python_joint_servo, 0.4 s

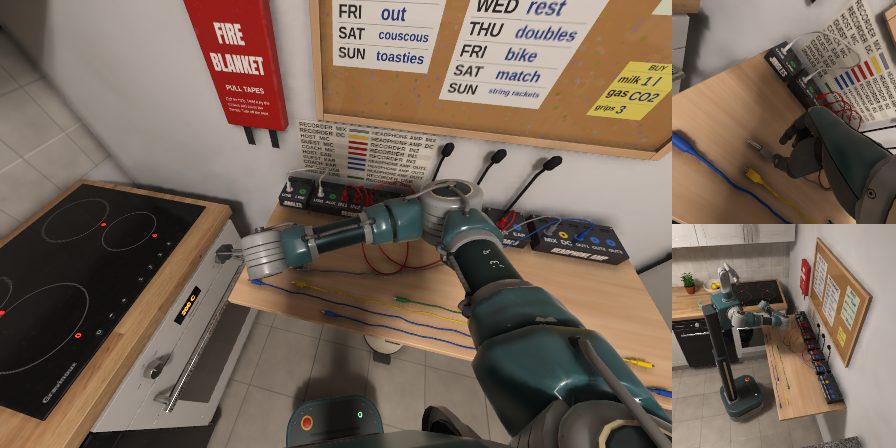R joints 72 15 -98 110 37 -105 104, 456 40 986, -4 -16 -99, 97 -23 0, 8, tips 15 30 124, 15 63 126, 6 44 74, -10 40 66, -21 39 59. Torso joints 822. Base. Head -7 52. Camera 129 -11 1536, 61 -7 -79, -12 -99 0
arm.servo_j([1.262, 0.265, -1.707, 1.925, 0.645, -1.837, 1.824])
arm.gripper.move(0.008)
arm.move_thumb(0.015, 0.030, 0.124)
arm.move_index(0.015, 0.063, 0.126)
arm.move_middle(0.006, 0.044, 0.074)
arm.move_ring(-0.010, 0.040, 0.066)
arm.move_little(-0.021, 0.039, 0.059)
torso.move(0.822)
base.move(0.000, 0.000, 0.000)
head.move(-0.121, 0.900)

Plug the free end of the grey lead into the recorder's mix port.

arm.servo_j([1.241, 0.260, -1.717, 1.903, 0.624, -1.822, 1.831])
arm.move_index(0.014, 0.063, 0.125)
arm.move_ring(-0.010, 0.040, 0.065)
arm.move_little(-0.021, 0.039, 0.058)
